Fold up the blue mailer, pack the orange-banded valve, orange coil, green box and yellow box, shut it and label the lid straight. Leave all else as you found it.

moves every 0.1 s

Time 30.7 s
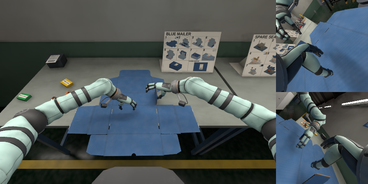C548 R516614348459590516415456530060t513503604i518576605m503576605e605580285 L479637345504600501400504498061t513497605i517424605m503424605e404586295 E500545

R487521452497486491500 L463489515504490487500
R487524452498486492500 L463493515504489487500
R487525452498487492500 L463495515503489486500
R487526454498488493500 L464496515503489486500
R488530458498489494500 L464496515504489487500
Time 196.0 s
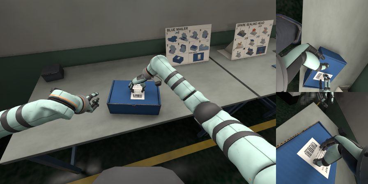C548 R496618361500600501400500504040t512513604i518565605m503566605e560587304 L449599334527526593507404525007t513475604i513447605m506464562e376575274 E500545

R502494490m500499500
R501496472
R501501468
R501505481
R500505494 L500498498
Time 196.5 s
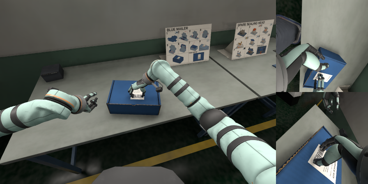C548 R496618351499600501400499504039t512513605i518565605m503565605e565592299 L448599334528526592508403525007t513475604i513447605m506464562e374574272 E500545

hold
R500502500
Rm500501501
Rm500502501
hold
Rt501502500
hold
Rt501503500m500503501 Lt500503500i500497500
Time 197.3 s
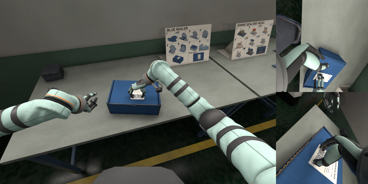C548 R496618352500600500400499504040t513512604i518565605m503564605e565592300 L448599334528526592508404525007t513475604i513447605m506464562e374574273 E500545

R501498499 Lt500509500i500491500
R503495499 Lt500514500i500486500
R513494499t500501500 Lt500517500i500483500
R522496498t500499500m500499500 Lt500518500i500482500
R518502498 Lt500518500i500481500
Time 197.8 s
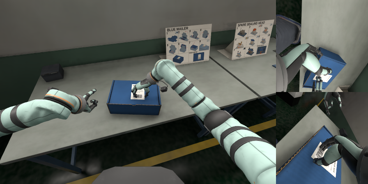C548 R502617351499600500400499504039t513514604i518565605m503567606e569592298 L448599334528526592508404525038t513495605i513425606m506464562e375574272 E500545

R508506498 Lt500517499i500483499
R501504499 Lt500513498i500489498
hold
R501498500
R501494502
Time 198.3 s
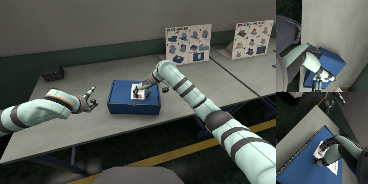C548 R502618351499600500400499504040t513513604i518565605m503566605e570592298 L448599334528526592508404525059t513510603i513413604m506464562e375574272 E500545

R502494518
R502496531
R501501522
R500505507
R501504500
